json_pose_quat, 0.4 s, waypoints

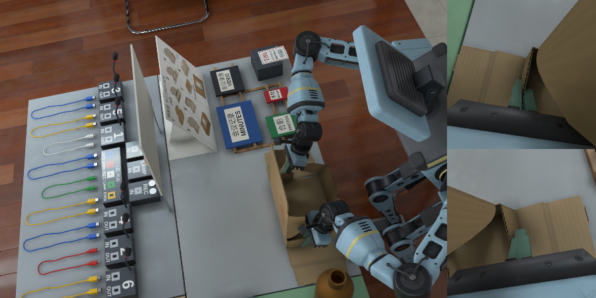R 533 -81 812, 44 17 -88, -1 -98 -19, 0. L 537 192 802, 42 0 -91, -1 -100 0, 3. Base. Camera 773 825 2407, -2 -56 -83, -98 18 -10
{"right": {"position": [0.533, -0.081, 0.812], "rotation": [0.092, -0.970, 0.026, -0.222], "gripper": 0.000}, "left": {"position": [0.537, 0.192, 0.802], "rotation": [0.000, 0.976, -0.003, 0.217], "gripper": 0.003}, "base": [0.000, 0.000, 0.000]}

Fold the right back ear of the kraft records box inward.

{"right": {"position": [0.555, -0.020, 0.811], "rotation": [-0.073, -0.946, -0.019, -0.314]}, "left": {"position": [0.537, 0.192, 0.789], "rotation": [0.000, 0.979, -0.005, 0.206], "gripper": 0.000}}
